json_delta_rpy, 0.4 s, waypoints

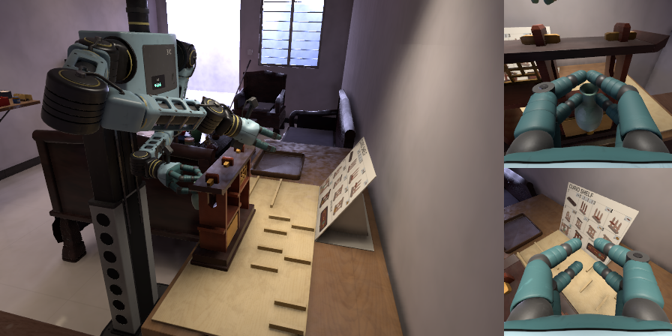R 491 -71 353, 64 64 -43, 71 -71 -1, 14, tips 19 -15 131, 19 15 131, -19 15 131, -19 -16 131. L 286 -141 221, 98 -19 -10, -19 -98 -2, 0, tips 19 5 130, 19 -8 130, -19 -14 131, -19 17 131. Base. Camera 628 -921 628, -20 90 -39, 97 23 3

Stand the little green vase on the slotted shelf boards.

{"right": {"position": {"x": -0.4, "y": -0.2, "z": 0.2}, "thumb": {"thumb_x": 0.0, "thumb_y": -0.8, "thumb_z": 0.1}, "index": {"index_x": 0.0, "index_y": -0.1, "index_z": 0.0}, "middle": {"middle_x": 0.0, "middle_y": -0.1, "middle_z": 0.0}, "ring": {"ring_x": 0.0, "ring_y": -0.7, "ring_z": 0.2}}, "left": {"position": {"x": 36.9, "y": -7.8, "z": -0.6}, "rotation": {"roll": 0.1, "pitch": 0.1, "yaw": -0.1}, "thumb": {"thumb_x": 0.0, "thumb_y": -2.0, "thumb_z": -0.5}, "index": {"index_x": 0.0, "index_y": 3.4, "index_z": -1.7}, "middle": {"middle_x": 0.0, "middle_y": 4.0, "middle_z": -1.1}, "ring": {"ring_x": 0.0, "ring_y": -5.0, "ring_z": -1.4}}, "base": {"forward": -0.1, "left": 0.0, "turn_left": 0.0}}
